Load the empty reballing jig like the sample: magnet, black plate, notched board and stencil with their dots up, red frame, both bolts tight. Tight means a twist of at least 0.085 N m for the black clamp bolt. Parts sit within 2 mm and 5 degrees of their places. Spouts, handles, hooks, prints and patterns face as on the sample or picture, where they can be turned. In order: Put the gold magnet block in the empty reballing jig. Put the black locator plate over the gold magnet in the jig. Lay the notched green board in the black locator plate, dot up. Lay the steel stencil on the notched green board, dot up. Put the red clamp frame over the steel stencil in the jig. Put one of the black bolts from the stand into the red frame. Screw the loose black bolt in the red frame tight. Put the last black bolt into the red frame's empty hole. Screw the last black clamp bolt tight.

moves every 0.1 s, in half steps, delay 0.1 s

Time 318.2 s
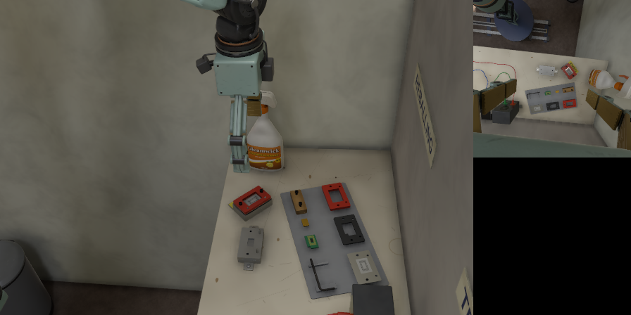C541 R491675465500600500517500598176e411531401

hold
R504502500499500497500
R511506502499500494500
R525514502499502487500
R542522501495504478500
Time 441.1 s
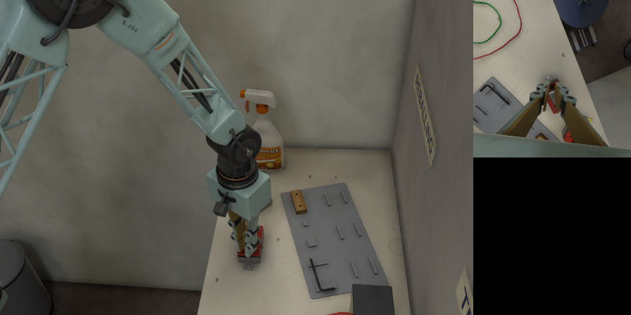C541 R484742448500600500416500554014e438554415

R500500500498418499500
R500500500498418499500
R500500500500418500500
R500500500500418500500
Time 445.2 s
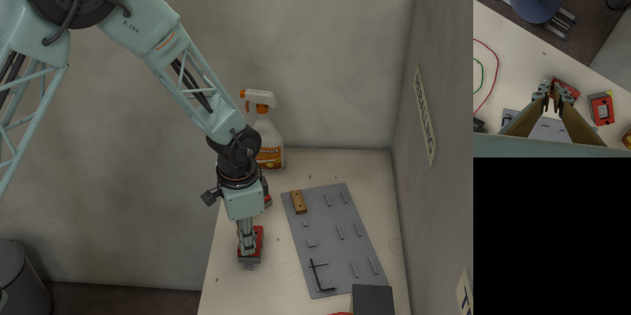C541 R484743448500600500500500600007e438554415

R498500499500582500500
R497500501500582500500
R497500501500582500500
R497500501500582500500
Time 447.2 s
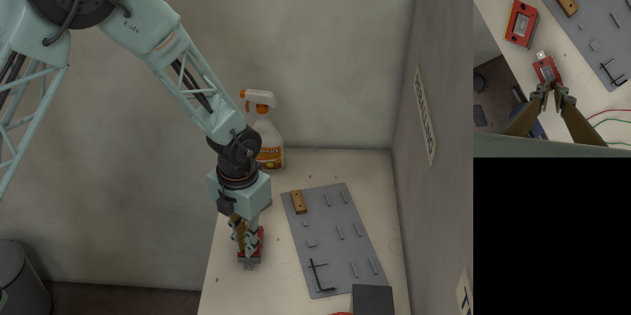C541 R484743448500600500577500436014e438554415

hold
R500498500500484500500
R500496500500464500500
R500496500500442500500
R500498500500428500500
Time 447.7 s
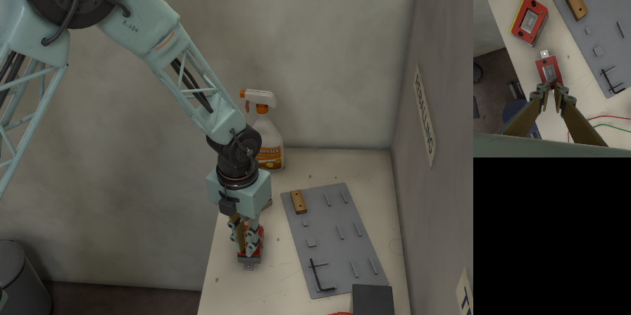C541 R484742448500600500590500456014e438554415

R500500500500420500500
R500500500500416500500
R500500500500416500500
R500500500500418500500
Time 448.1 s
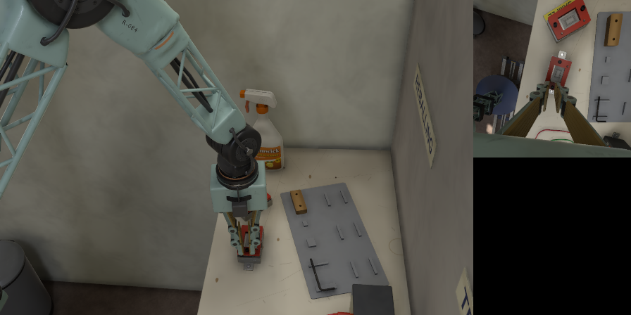C541 R484742448500600500599500515014e438554415

R500500500500418500500
R500500500500418500500
R500500500500418500500
R500500500500418500500
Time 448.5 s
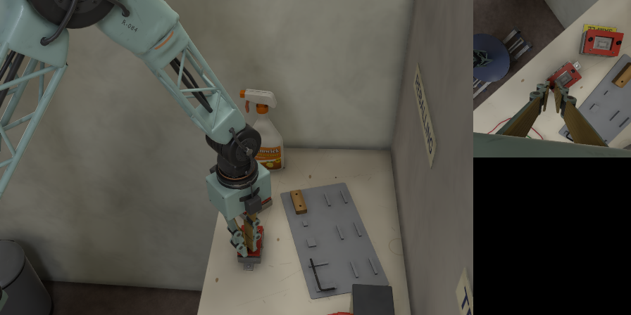C541 R484742448500600500568500573014e438554415

R500500500500416500500
R500500500500416500500
R500500500500418500500
R501500498500418500500
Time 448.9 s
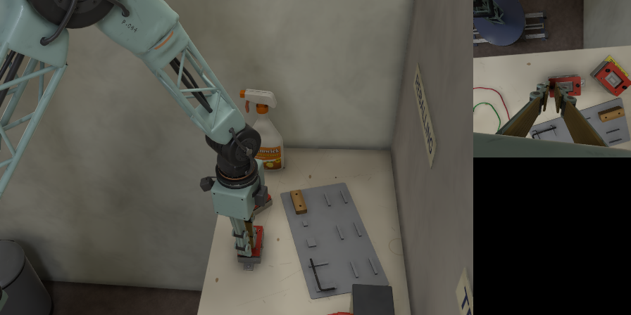C541 R484742448500600500514500599014e438554415

R501500498500418500500
R500500500500418500500
R499500502500418500500
R500500500500418500500
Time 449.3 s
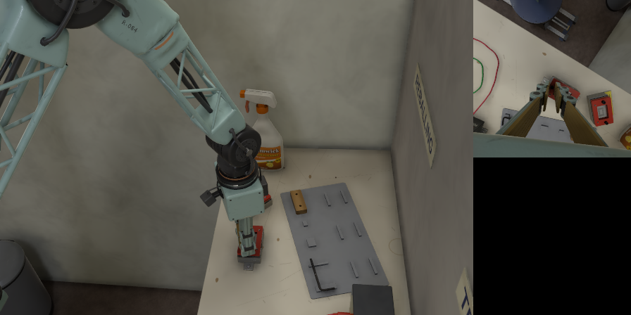C541 R484742448500600500455500589014e438554415

R500500500500418500500
R500500500500418500500
R500500500500416500500
R500500500500416500500
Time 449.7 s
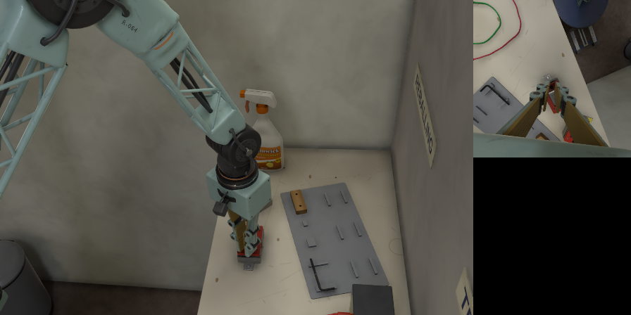C541 R484742448500600500416500554014e438554415

R500500500500418500500
R500500500500418500500
R500500500500418500500
R500500500500418500500
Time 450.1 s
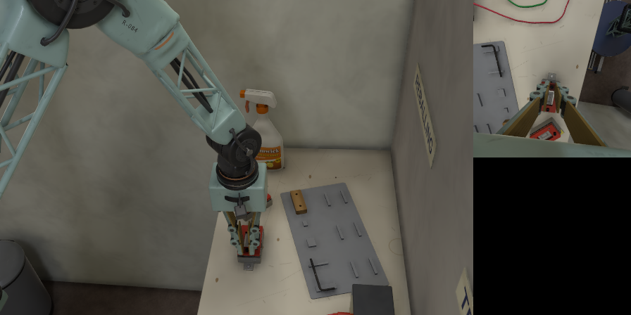C541 R484742448500600500400500496014e438554415

R500500500500418500500
R500500500500418500500
R500500500500418500500
R500500500500418500500
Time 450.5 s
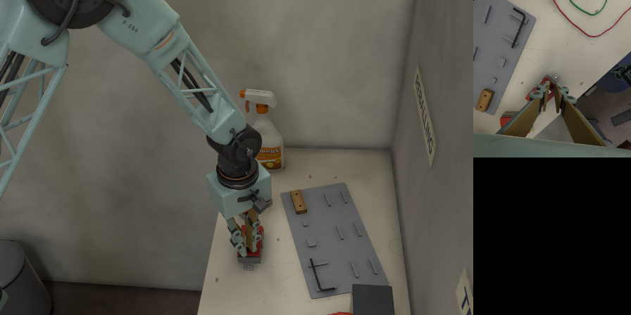C541 R484742448500600500420500440014e438554415

R500500500500416500500
R500500500501416498500
R500502500501428498500
R500502500500446500485
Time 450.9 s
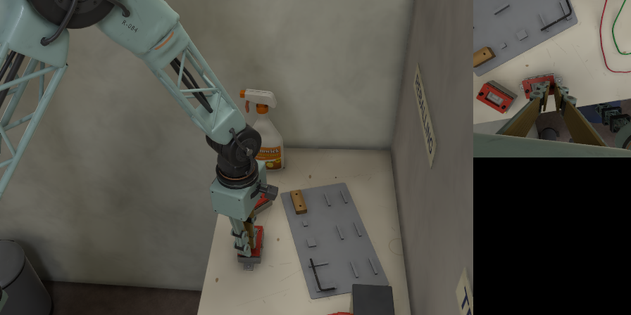C541 R484742448500600500466500406014e438554415

R500502500500466500500
R500502500500484500500
R500500500500494500500
hold
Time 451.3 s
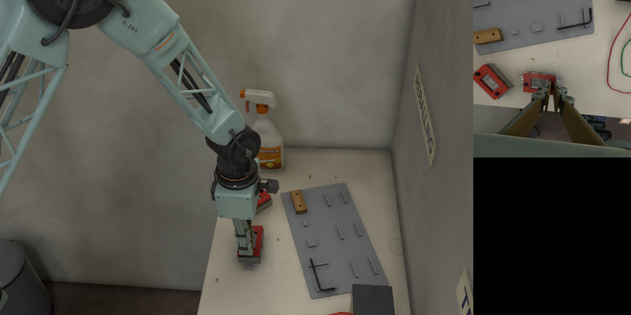C541 R484743448500600500483500402007e438554415

hold
hold
hold
R500500500500516500500
R500500500500536500500
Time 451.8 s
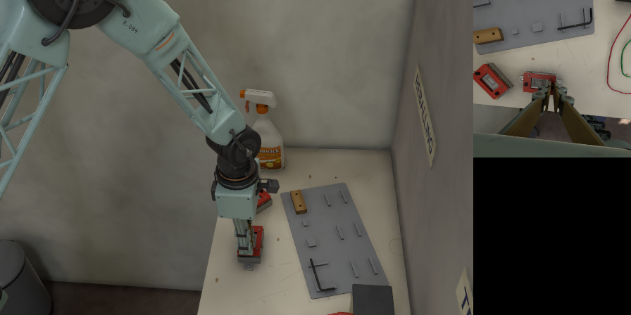C541 R484743448500600500479500402007e438554415

R500500500500558500500
R500500500500574500500
R500500500500582500500
R500500500500584500500
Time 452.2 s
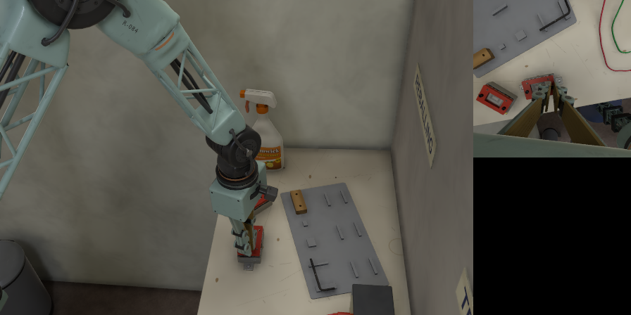C541 R484743448500600500440500420007e438554415

R500500500500584500500
R500500500500582500500
R500500500500582500500
R498500499500584500500
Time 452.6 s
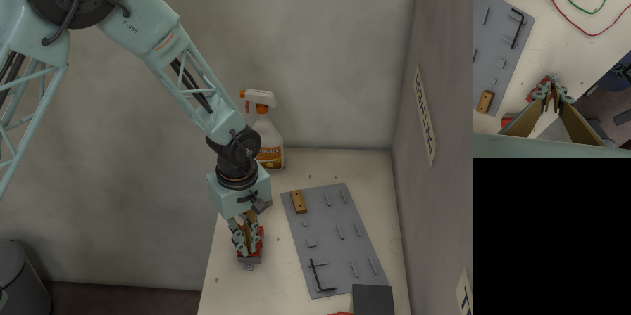C541 R484743448500600500405500468007e438554415

R498500499500584500500
R498500499500584500500
R498500499500582500500
R498500499500584500500
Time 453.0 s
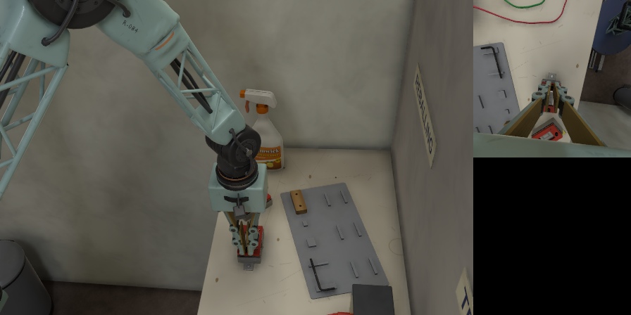C541 R484743448500600500407500536007e438554415

R498500499500584500500
R498500499500584500500
R498500499500582500500
R498500499502582501500
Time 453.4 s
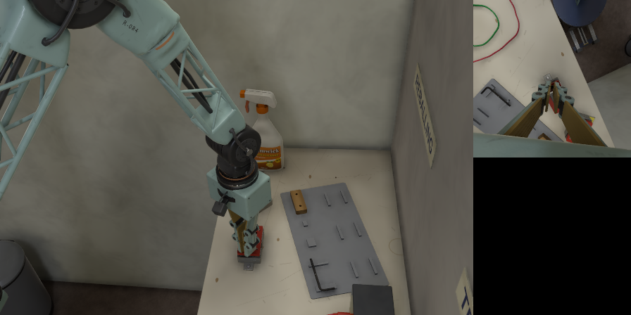C541 R484743448500600500445501583007e438554415

R498500499502584501500
R498500499500584500500
R497500501500584500500
R497500501502582501500
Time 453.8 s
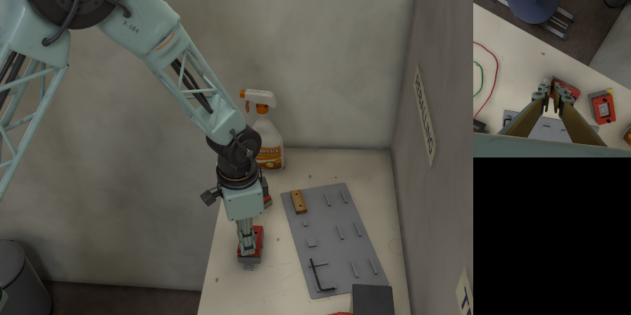C541 R484743448501600500495501600007e438554415

R497500501502582501500
R498500499500584500500
R497500501500584500500
R497500501502584501500
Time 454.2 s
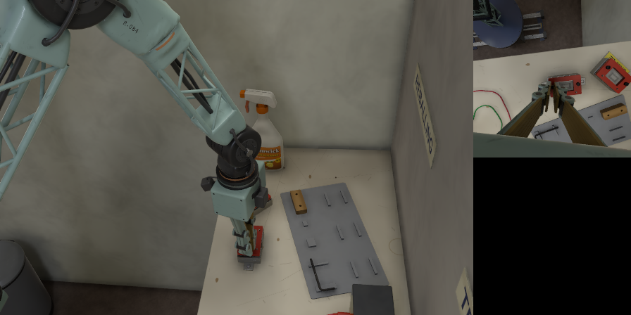C541 R484743448500600500553500585007e438554415

R497500501502584501500
R497500501502586501500
R497500501500584500500
R499500502500570500500
